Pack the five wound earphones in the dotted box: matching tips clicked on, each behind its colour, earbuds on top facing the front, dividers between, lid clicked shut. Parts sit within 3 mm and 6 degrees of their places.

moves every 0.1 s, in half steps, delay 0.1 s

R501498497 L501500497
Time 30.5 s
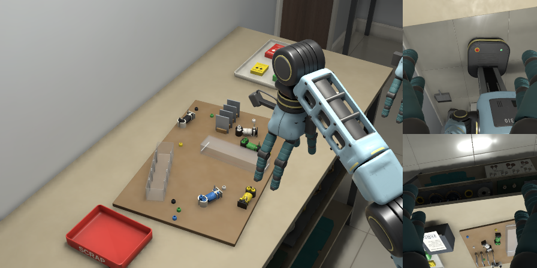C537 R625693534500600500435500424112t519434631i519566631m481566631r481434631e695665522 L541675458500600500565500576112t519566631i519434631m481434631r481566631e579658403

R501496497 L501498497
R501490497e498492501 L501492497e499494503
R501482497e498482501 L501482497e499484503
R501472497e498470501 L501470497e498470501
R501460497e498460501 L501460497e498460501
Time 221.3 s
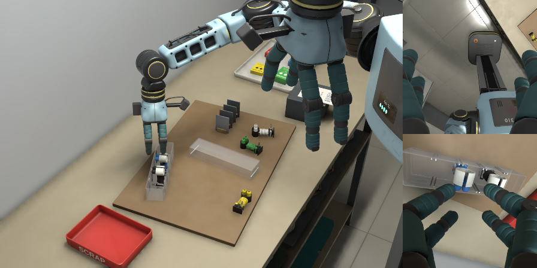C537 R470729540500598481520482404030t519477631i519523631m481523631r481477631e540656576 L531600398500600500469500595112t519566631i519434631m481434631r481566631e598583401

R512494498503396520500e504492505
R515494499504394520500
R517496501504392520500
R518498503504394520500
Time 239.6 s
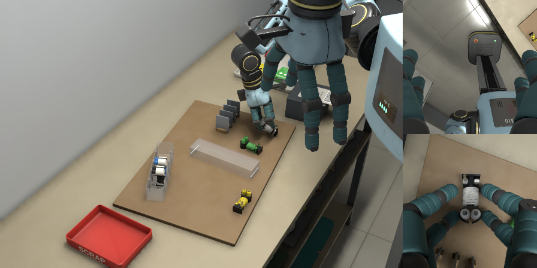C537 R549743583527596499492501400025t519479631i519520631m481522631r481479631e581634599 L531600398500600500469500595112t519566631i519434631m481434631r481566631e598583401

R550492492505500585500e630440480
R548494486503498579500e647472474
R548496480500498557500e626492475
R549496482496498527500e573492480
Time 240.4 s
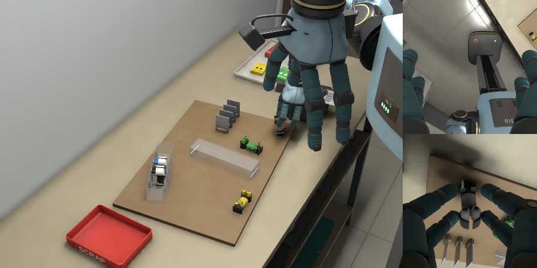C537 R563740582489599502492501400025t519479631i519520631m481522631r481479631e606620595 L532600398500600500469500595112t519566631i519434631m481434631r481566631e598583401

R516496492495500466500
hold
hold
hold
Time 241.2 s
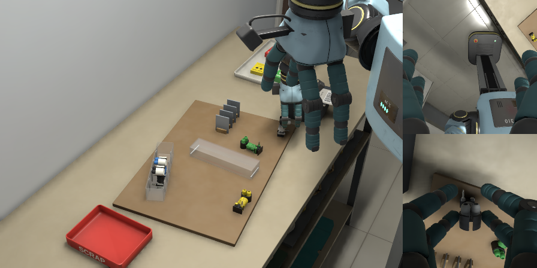C537 R566740581508600499492500400025t519479631i519520631m481522631r481479631e594617595 L531600398500600500469500595112t519566631i519434631m481434631r481566631e598583401

R504494499
R504488499t500502500i500496499m500496499r500505499
R501470497
R501454497t500503500i500496499m500495499r500505499
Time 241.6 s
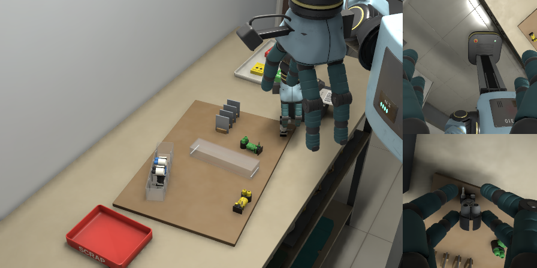C537 R566739581508600499492500400022t519480631i519518631m481521631r481480631e595617595 L531600398500600500469500595112t519566631i519434631m481434631r481566631e598583401

R499438496500504500500t500502499
R494430494500510500500m500495499
R476436485503528501500
R455452473503548503500
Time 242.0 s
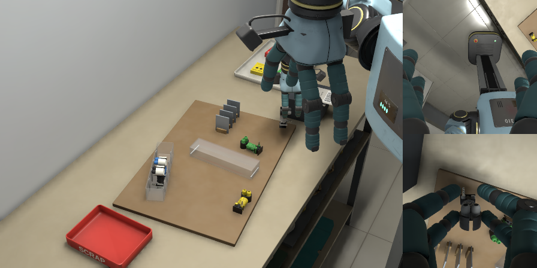C537 R565730581508600499489500401017t519483630i519516630m481521631r481480631e599611592 L531600398500600500469500595112t519566631i519434631m481434631r481566631e598583401

R430472462504572505500
R413486453504588505500e472542524
R399496449504598507500e458558531
R394498447503602508500
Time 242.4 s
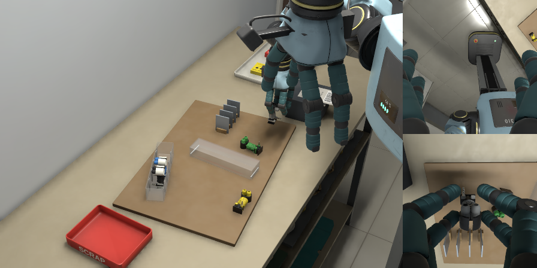C537 R554725575506600499453502412017t519483630i519516630m481521631r481480631e599611592 L531600398500600500469500595112t519566631i519434631m481434631r481566631e598583401

R390498448503606509500
R390498448501606508500
R389498451501606508500
R387498451499606509500
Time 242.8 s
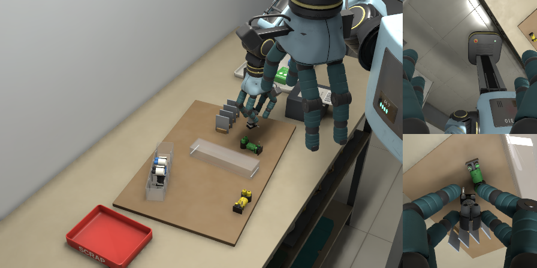C537 R537725567502600499413501452017t519483630i519516630m481521631r481480631e589621597 L531600398500600500469500595112t519566631i519434631m481434631r481566631e598583401

R386498454499606509500
R385498458496606508500
R386498462496606508500
R387496464494606508500
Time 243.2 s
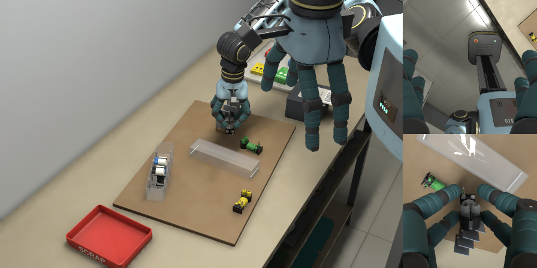C537 R518725560498600498400498507017t519483630i519516630m481521631r481480631e577632598 L531600398500600500469500595112t519566631i519434631m481434631r481566631e598583401

R387496466494606508500
R388496468492606509500
R389498470492606507500
R391496471490606508500
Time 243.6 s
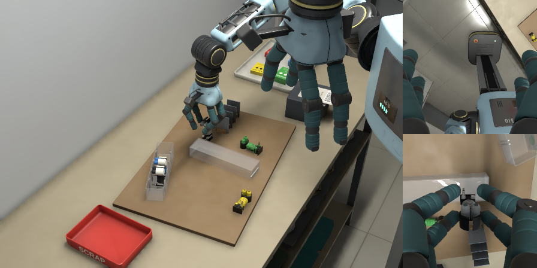C537 R500725555493600497421496561017t519483630i519516630m481521631r481480631e566642595 L531600398500600500469500595112t519566631i519434631m481434631r481566631e598583401

R392496475490606508500
R398498477490604508500e435542456
R404500477490600508500
R413502480490592508500
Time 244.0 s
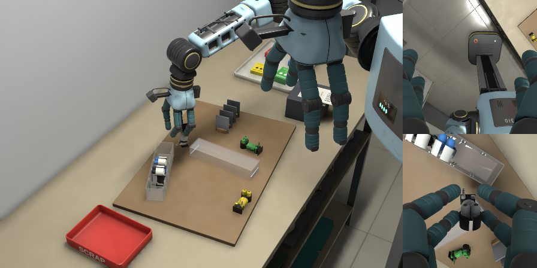C537 R483725551489599496466500594017t519483630i519516630m481521631r481480631e556651590 L531600398500600500469500595112t519566631i519434631m481434631r481566631e598583401

R434506486491570505500
R457508491493548504500
R478508497497526503500
hold
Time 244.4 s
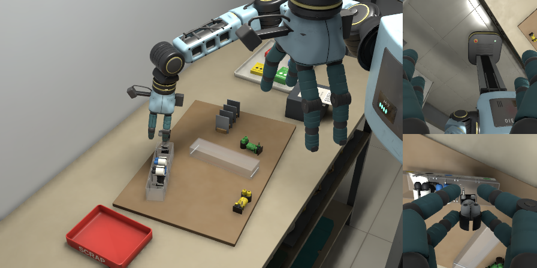C537 R472726549486599496504504600017t519483630i519516630m481521631r481480631e548655583 L531600398500600500469500595112t519566631i519434631m481434631r481566631e598583401

hold
R502498499501502502500
hold
hold
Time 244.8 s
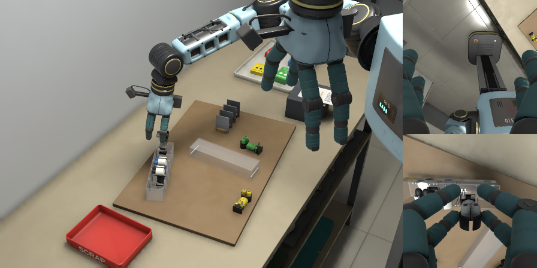C537 R471727549485599497507504600017t519483630i519516630m481521631r481480631e547656583 L531600398500600500469500595112t519566631i519434631m481434631r481566631e598583401

hold
R504500499499500496500
R503506497497500492500
R501516497496500487500
R501530497495500485500
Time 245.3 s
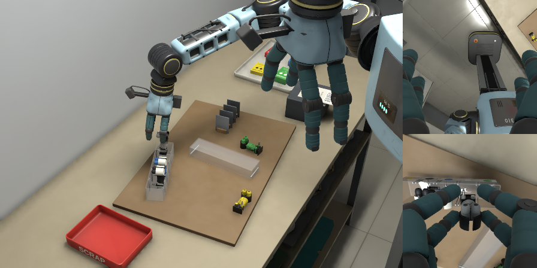C537 R471727549487599496507505600017t519483630i519516630m481521631r481480631e547656582 L531600398500600500469500595112t519566631i519434631m481434631r481566631e598583401

R502544499
R504556499497498492500
R504556499
R504548499
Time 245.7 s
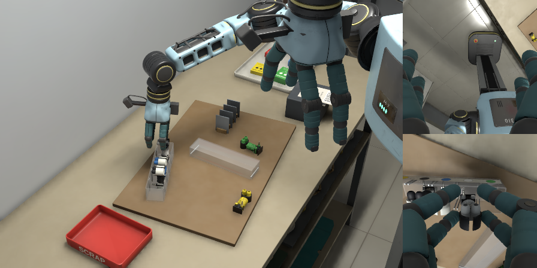C537 R471734548494600494507507600017t519483630i519516630m481521631r481480631e544660579 L531600398500600500469500595112t519566631i519434631m481434631r481566631e598583401

R504534499
R502520499
hold
hold
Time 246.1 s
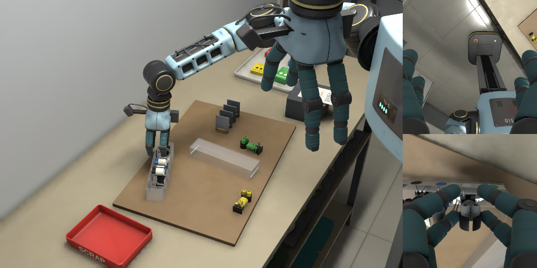C537 R471740548494600494507507600017t519483630i519516630m481521631r481480631e544662577 L531600398500600500469500595112t519566631i519434631m481434631r481566631e598583401

hold
hold
Rr500505498
hold
hold
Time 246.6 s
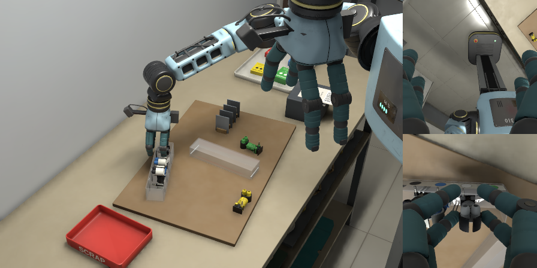C537 R471740549494600494507507600017t519483630i519516630m481520631r481480631e544662577 L531600398500600500469500595112t519566631i519434631m481434631r481566631e598583401

Rt500499500i500501500m500497499r500502499
Rt500496501i500505501m500501500r500499500
Rt500494501i500507501m500503500r500497500
Ri500507501r500497500
Rr500497500
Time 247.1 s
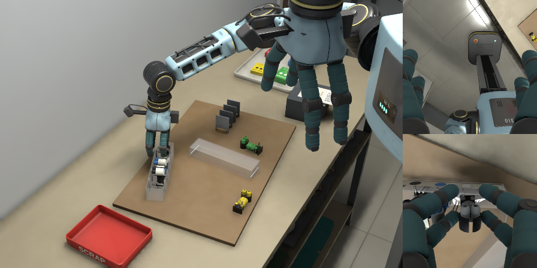C537 R471740549494600494507507600024t519479631i519519630m481521631r481479631e544662577 L531600398500600500469500595112t519566631i519434631m481434631r481566631e598583401

hold
Rr500499500
hold
hold
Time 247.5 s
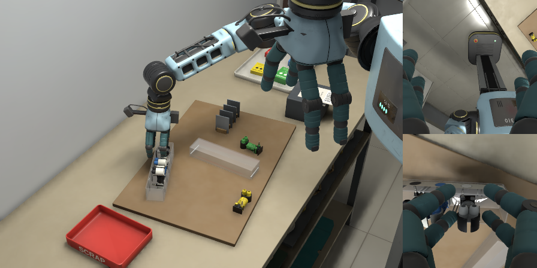C537 R471740549494600494507507600031t519477631i519523631m481523631r481476631e544662577 L531600398500600500469500595112t519566631i519434631m481434631r481566631e598583401

R504494499
R504486499
R504470499
R504456499500498500500
R513448502499486498500
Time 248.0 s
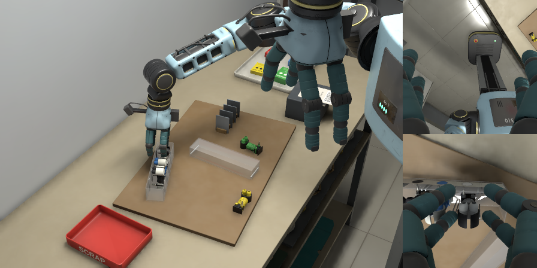C537 R471738548494600494507507600031t519477631i519523631m481523631r481476631e544662577 L531600398500600500469500595112t519566631i519434631m481434631r481566631e598583401

R524448503499468496500
R544462506496444493500
R560478509492424490500
R574490513488410489500
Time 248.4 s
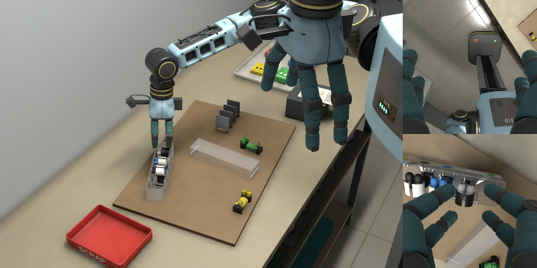C537 R475731549497600492488508599031t519477631i519523631m481523631r481476631e546659581 L531600398500600500469500595112t519566631i519434631m481434631r481566631e598583401

R579496516484402489500
R583498516482398489500
R588498517478398492500
R590498518475398494500
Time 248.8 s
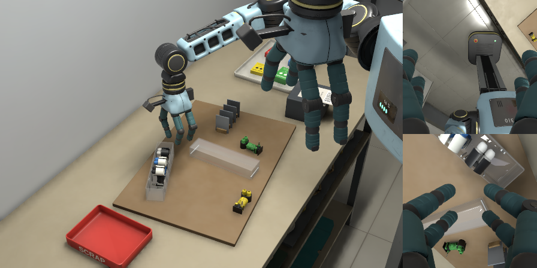C537 R487730551508599485441517579031t519477631i519523631m481523631r481476631e551656586 L531600398500600500469500595112t519566631i519434631m481434631r481566631e598583401

R592496522471400495500
R592494524470402497500
R591494527466406499500
R592494528464406499500
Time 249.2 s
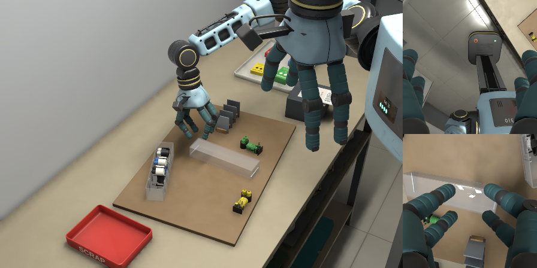C537 R502730555520596479410526534031t519477631i519523631m481523631r481476631e558651591 L531600398500600500469500595112t519566631i519434631m481434631r481566631e598583401

R592494530461408503500
R593494532457408504500
R594494534454408507500
R592494537450406508500
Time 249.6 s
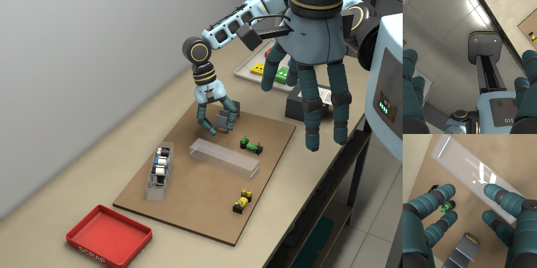C537 R516729559531591472405526481031t519477631i519523631m481523631r481476631e564645595 L531600398500600500469500595112t519566631i519434631m481434631r481566631e598583401

R589496540449406511500
R582508536453414510500
R568522532456426508500
R547546522470448506500
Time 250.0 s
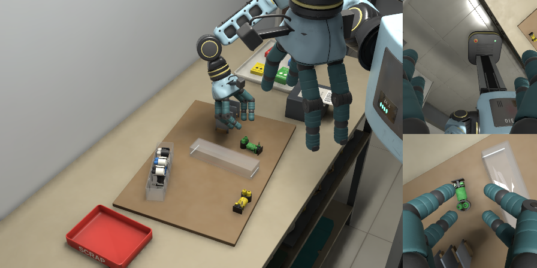C537 R529729565541585466426509433031t519477631i519523631m481523631r481476631e569639596 L531600398500600500469500595112t519566631i519434631m481434631r481566631e598583401

R528562514482468504500
R515562506
R509550501
R504530499
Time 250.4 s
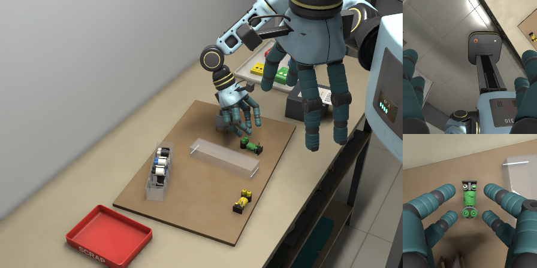C537 R534738568546582465439500420031t519477631i519523631m481523631r481476631e567643596 L531600398500600500469500595112t519566631i519434631m481434631r481566631e598583401

R504516499
hold
R504500499500500500500
hold
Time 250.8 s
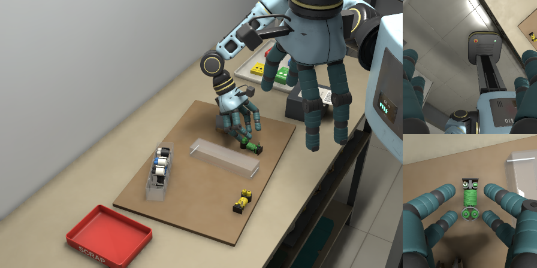C537 R534741568546582465440500420031t519477631i519523631m481523631r481476631e566645595 L531600398500600500469500595112t519566631i519434631m481434631r481566631e598583401

hold
R502506499
R504514499
R504528499
R504536499
R502536499
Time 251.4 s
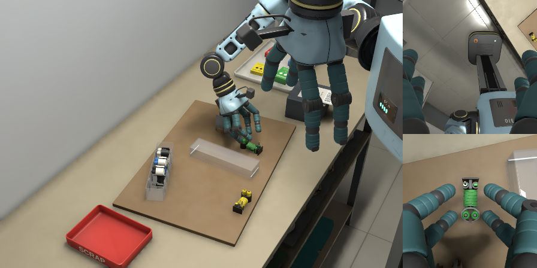C537 R534743568546582465440500420031t519477631i519523631m481523631r481476631e565646595 L531600398500600500469500595112t519566631i519434631m481434631r481566631e598583401

R501528497
R502516499
hold
hold
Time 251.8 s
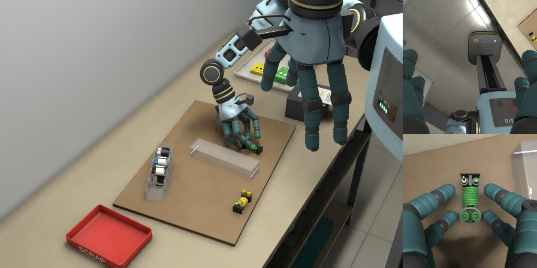C537 R534748568546582465440500420031t519477631i519523631m481523631r481476631e564650594 L531600398500600500469500595112t519566631i519434631m481434631r481566631e598583401

hold
hold
Rt500501500i500498500m500499500r500501500
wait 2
Rm500499500r500501500
Ri500499500m500499500r500501500
Ri500499500m500499500
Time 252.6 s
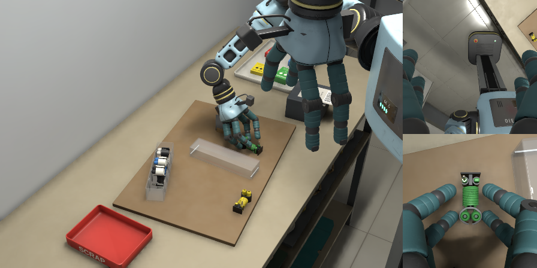C537 R534748568546582465440500420028t519477631i519522631m481522631r481477631e564650594 L531600398500600500469500595112t519566631i519434631m481434631r481566631e598583401

Ri500499500r500501500
Rt500501500i500499500m500499500
Ri500499500m500499500r500501500
Ri500499500
Ri500499500m500499500r500501500
Ri500499500
